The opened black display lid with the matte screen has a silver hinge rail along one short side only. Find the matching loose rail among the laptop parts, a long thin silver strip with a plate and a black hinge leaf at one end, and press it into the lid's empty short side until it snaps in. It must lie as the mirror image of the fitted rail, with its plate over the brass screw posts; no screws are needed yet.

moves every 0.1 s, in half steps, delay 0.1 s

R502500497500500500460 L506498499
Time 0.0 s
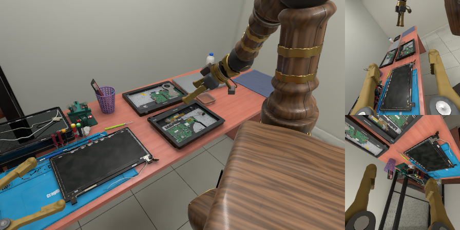C538 R522599410442576530461506408100e558503339 L443599313563509577572531437100e453546226

R507498507501504498460 L501498487
R515498517504512498460e454514509 L498494470
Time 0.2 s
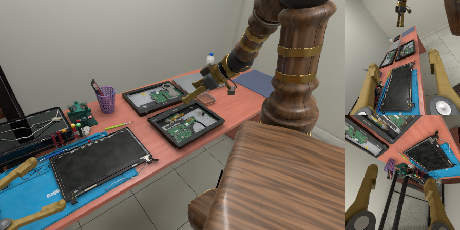C538 R522599410442576530460506409070e558503339 L443599312563509577572531437100e453546226

R525496535507522497466e431522503 L496492450
R536492552511534498500e421526501 L494490439
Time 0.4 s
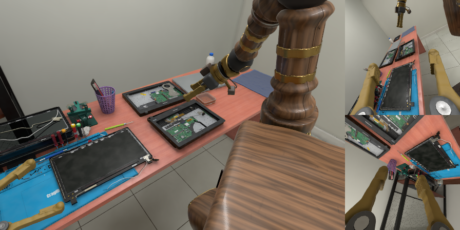C538 R524599412444576534456507410046e555504338 L442598310563509577572531437100e453545223

R543490563517542496500e422526502 L494490435
R548486569518548497500e429526504 L494490432
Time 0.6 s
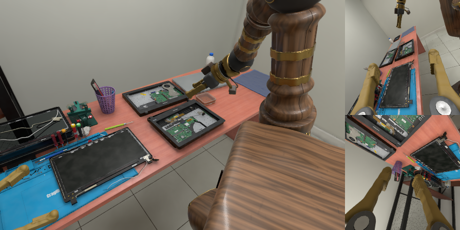C538 R527599418450574544445512418046e551505338 L441598303563509577572531438100e454545220

R556484569518550497500 L495490430
R558482568520550499500 L495490430
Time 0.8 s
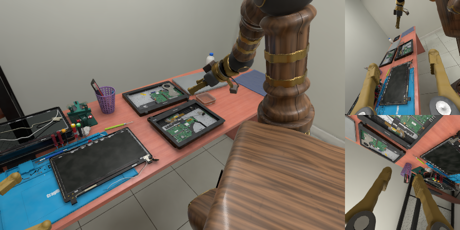C538 R530598422455573552437515424046e548506338 L441597299563509577572531438100e455544216

R560478565520548499500 L494490432
R562476563521548501500e434532510 L494490432
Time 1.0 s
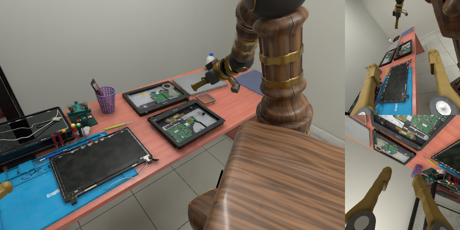C538 R535596429465569563425520437046e544508338 L440596293563509577572531438100e456544212

R564476560519548503500e439530513 L495490437
R565476558518550505500e439534518 L497490446
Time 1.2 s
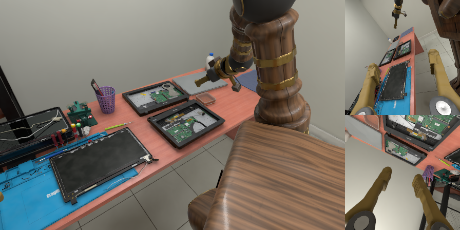C538 R540594434473565571417522448046e541509338 L439596288563509577572531438100e457544209

R564480555516550508500 L500492462
R563484554514550511500
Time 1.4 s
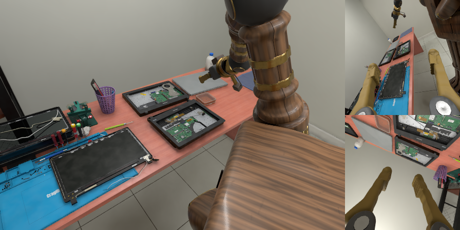C538 R544593437480563575412522458046e538511339 L439595285563509577572531438100e458544207

R561494553512548515500 L502498489
R558506554507548519500
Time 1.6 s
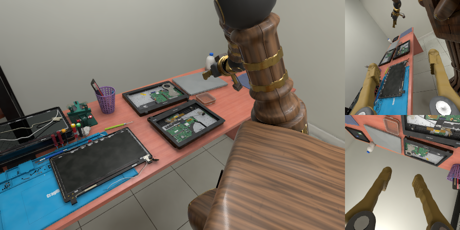C538 R548592441487560579407520470046e534513342 L439595284563509577572531437100e458544206

R551524554499544523500
R543542556490542527500
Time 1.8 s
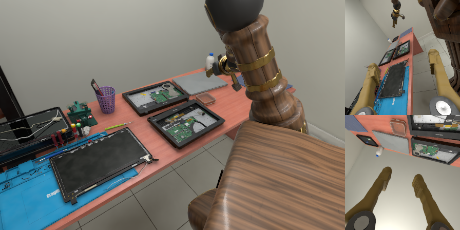C538 R552593446494558581403514483046e532515347 L439595284563509577572531437100e458544206

R533562557483538530500
R525578557476534530500
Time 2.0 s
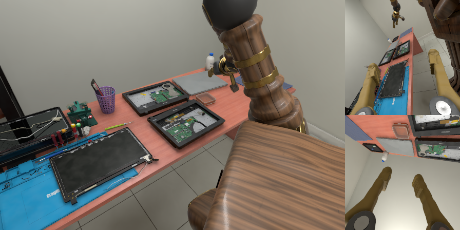C538 R555599451499562578400504495046e534515354 L439595284563509577572531437100e458544206

R518590554470528528500
R511596550466524528500
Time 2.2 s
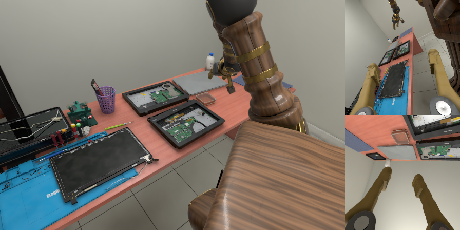C538 R556605455499567574400498501046e538515363 L439595284563509577572531437100e458544206

R507598545462522526500
R502598542460520525500
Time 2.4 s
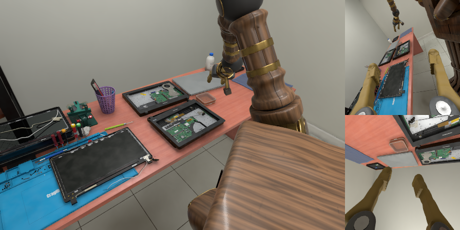C538 R557613459499574567401491508046e546515372 L439595284563509577572531437100e458544206

R500596538457518522500
R498594532455516521500
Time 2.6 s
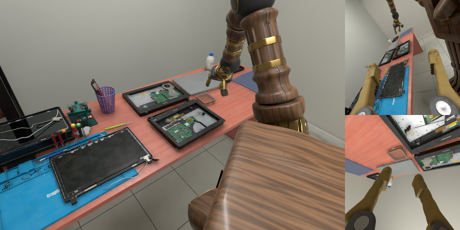C538 R556623463497583556403485517046e558516382 L439595284563509577572531437100e458544206

R498590529455516521500e656578619
R497586524455514519500e634600610
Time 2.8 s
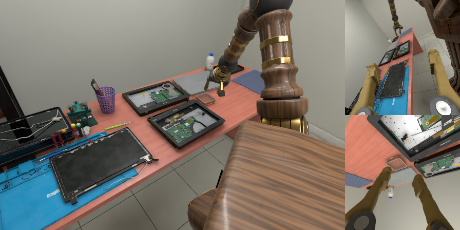C538 R556630465494589545404482523046e574520391 L439595284563509577572531437100e458544206

R494582520453514517500
R495578516453514515500e569618589
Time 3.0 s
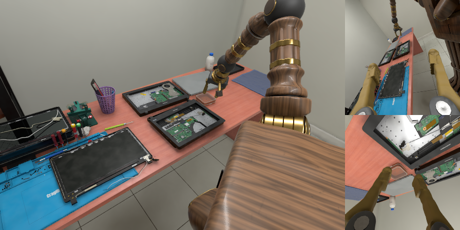C538 R555637467492594534406481529046e585528398 L439595284563509577572531437100e458544206

R497572515453516515500e530616579
R499566513454516513500e495610571
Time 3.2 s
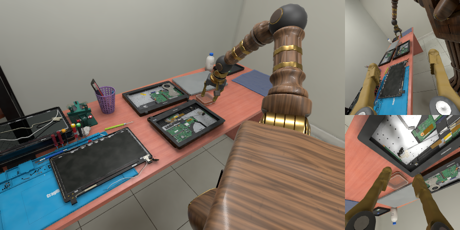C538 R555643468489597522408482536046e591536404 L439595284563509577572531437100e458544206

R496558509452516512500e481610564
R498550506452516512500e475612558
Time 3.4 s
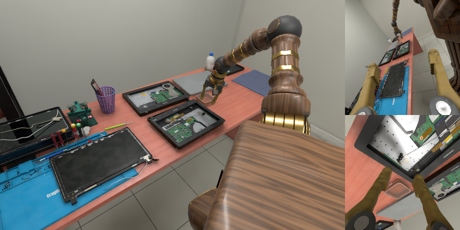C538 R554646469488598512410484540046e591544408 L439595284563509577572531437100e458544206

R501540503453516510500
R503532499457516508500
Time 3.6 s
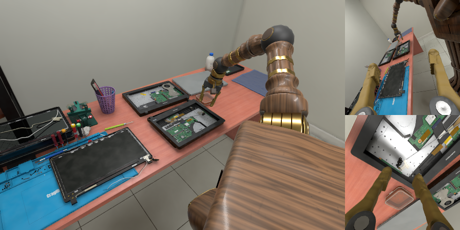C538 R553651470484599497413488548046e591552412 L439595284563509577572531437100e458544206

R503520495465514506500
R504510493476510504500
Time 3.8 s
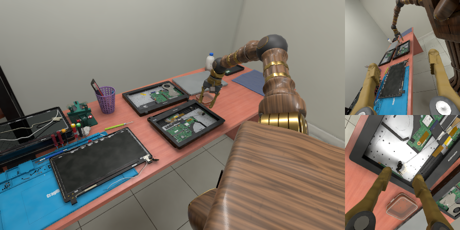C538 R553653470483598487415492552046e590559415 L439595284563509577572531437100e458544206

R505502492486508503500 L504498498
hold
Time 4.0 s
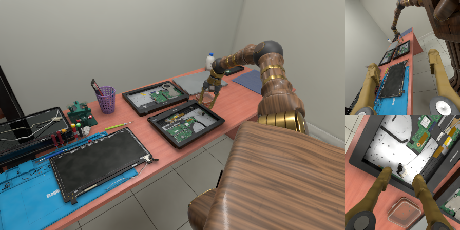C538 R553654470482597484416493554046e590562416 L439595284563509577572531437100e458544206

R505496492497502501500
hold
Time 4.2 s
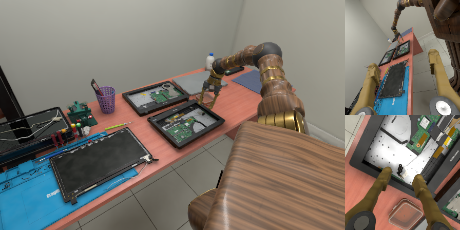C538 R553654470481597483416493554046e590563416 L439595284563509577572531437100e458544206

hold
hold
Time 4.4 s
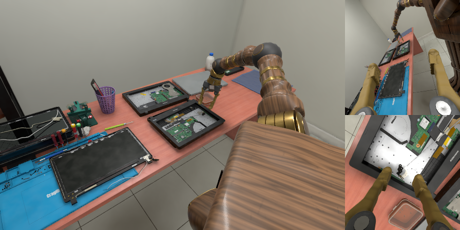C538 R553654470481597483416493554046e590563416 L439595284563509577572531437100e458544206

hold
hold
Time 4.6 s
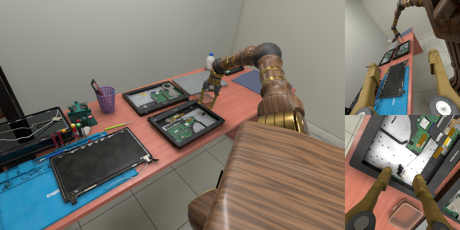C538 R553654470481597483416493554046e590563416 L439595284563509577572531437100e458544206

L505496496
hold
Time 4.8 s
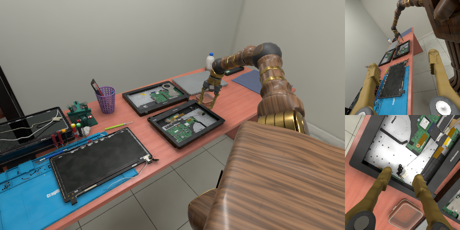C538 R553654470481597483416493554046e590563416 L439595284563509577572531437100e458544206

R507492493
hold
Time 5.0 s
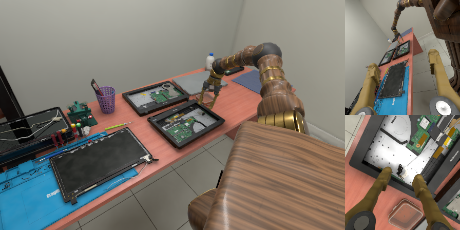C538 R553654470481597483416493554046e590563416 L439595284563509577572531437100e458544206

hold
hold
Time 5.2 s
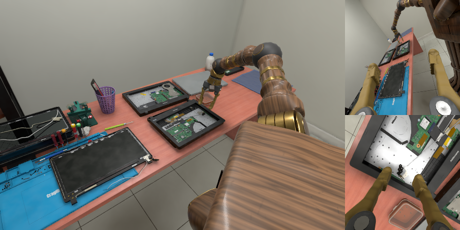C538 R553654470481597483416493554046e590563416 L439595284563509577572531437100e458544206

R503510492505500496476
R500526488512502493500
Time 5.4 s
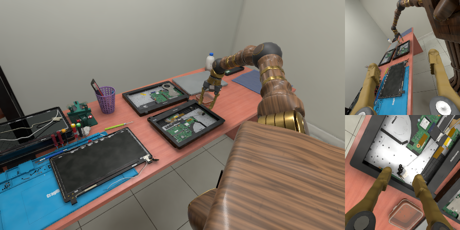C538 R553654470482597483416493554045e590563416 L439595284563509577572531437100e458544206

R497542486516502489500 L504498498
R498550484518502487500
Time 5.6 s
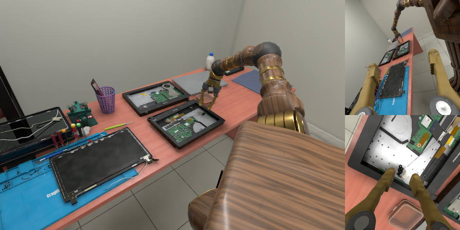C538 R553658469484598487416494554022e589562416 L439595284563509577572531437100e458544206

R500548488
R504542491509500494500
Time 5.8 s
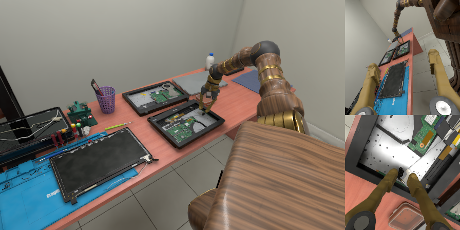C538 R552663468488599492416494554022e586562416 L439595284563509577572531437100e458544206

R504532493
R505522496
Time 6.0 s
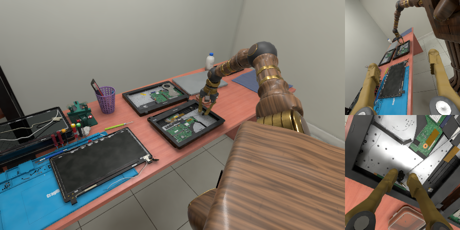C538 R552666468489599493416494554022e585563417 L439595284563509577572531437100e458544206

R505512496
R504506498
